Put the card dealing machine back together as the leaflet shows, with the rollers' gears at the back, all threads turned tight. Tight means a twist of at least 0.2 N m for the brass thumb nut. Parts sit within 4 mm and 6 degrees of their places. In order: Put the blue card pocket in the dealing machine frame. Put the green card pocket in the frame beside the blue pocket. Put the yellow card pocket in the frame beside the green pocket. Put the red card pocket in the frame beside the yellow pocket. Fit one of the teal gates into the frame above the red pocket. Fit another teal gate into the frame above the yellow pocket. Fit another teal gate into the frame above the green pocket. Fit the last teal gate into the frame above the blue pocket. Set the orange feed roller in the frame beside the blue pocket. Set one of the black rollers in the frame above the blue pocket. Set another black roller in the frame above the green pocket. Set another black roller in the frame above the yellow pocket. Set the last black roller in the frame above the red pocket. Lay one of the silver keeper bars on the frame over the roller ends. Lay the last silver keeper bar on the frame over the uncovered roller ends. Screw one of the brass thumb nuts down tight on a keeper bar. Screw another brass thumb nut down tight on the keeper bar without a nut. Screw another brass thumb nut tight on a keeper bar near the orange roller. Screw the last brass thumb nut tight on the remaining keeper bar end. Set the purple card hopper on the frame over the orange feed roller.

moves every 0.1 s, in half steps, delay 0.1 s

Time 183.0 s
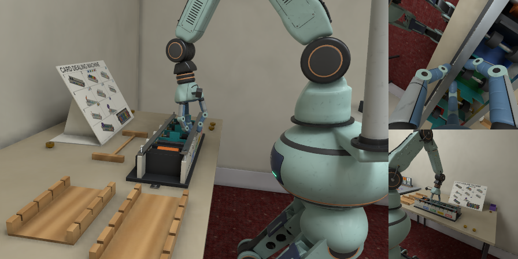C516 R506564482525596488404526511034t500488648i527515645m472515646e532429473

R500492500
R500490500
R500492500
hold
R500498500
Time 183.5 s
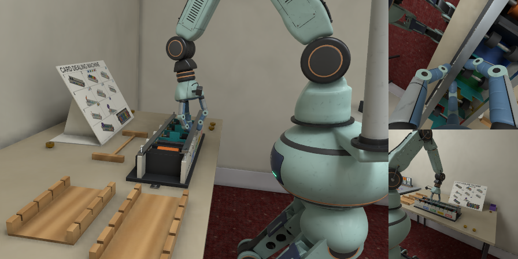C516 R506562482525596488404526511034t500488648i527515646m472515646e533428472

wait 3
R502500499498500497500
R502502499498500494500
R503502501500500493500
R504502499498500494500
R502506499
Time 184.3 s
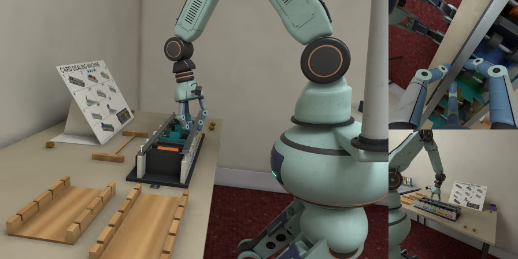C516 R506563482528595487405529511034t500488648i527515646m472515646e531429473

R500510500
R500510500
R500510500
R500498500
Ri501502502m500503502
